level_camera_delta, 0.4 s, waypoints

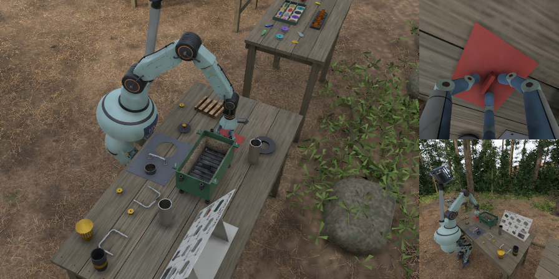R 166 1550 1540, 0 100 0, -52 0 -86, 38, tips 0 -27 146, 23 14 147, -23 14 147. Base. Camera 1575, 3 71 70, 100 -5 0

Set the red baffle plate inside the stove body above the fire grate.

R500502500500500500494t500505500i495497500m505497500 B500500500
